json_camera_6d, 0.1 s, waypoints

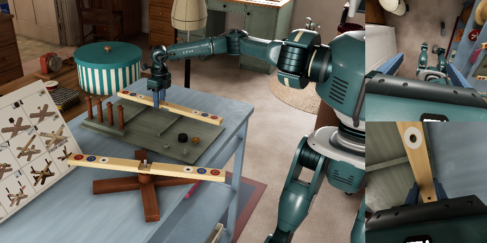R -95 -78 1532, -3 86 50, 48 -43 76, 35. L 511 -28 751, -2 87 50, -82 -30 49, 110. Base. Camera 1604, 2 -87 -50
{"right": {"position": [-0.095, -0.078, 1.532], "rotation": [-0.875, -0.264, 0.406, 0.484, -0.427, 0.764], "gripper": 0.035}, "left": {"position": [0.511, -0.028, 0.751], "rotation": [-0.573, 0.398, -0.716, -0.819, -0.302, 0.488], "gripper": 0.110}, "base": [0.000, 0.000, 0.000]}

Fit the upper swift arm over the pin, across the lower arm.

{"right": {"position": [-0.093, -0.082, 1.494], "rotation": [-0.825, -0.298, 0.481, 0.565, -0.396, 0.724], "gripper": 0.000}, "left": {"position": [0.512, -0.028, 0.751], "rotation": [-0.573, 0.398, -0.716, -0.819, -0.303, 0.487], "gripper": 0.110}, "base": [0.000, 0.000, 0.000]}
